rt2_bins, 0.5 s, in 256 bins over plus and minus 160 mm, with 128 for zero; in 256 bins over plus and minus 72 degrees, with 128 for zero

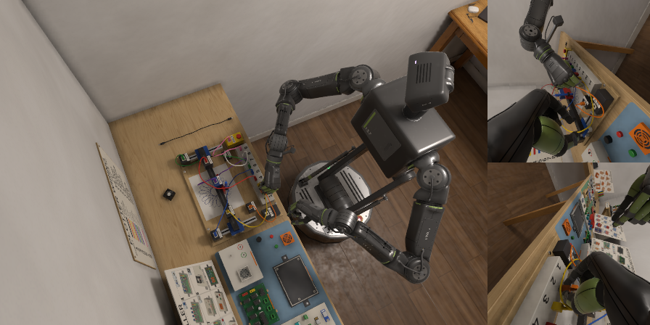R 527 -58 65, 56 -1 -83, 5 100 3, 0, tips 12 40 123, 16 61 125, 7 45 63, -10 43 56, -22 42 51. L 497 115 165, 67 -1 -74, 1 100 0, 7, tips 15 -31 124, 15 -62 125, 7 -44 75, -10 -40 66, -22 -39 59. Base. Camera 824 289 1424, -19 -33 -92, -91 42 3

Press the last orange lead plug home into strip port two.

0 128 128 128 128 128 128 255 128 128 128 128 128 128 128 128 128 128 128 128 128 128 128 128 128 128 128 128 128 237 128 128 128 128 128 128 128 128 128 128 128 128 128 128 128 128 128 128
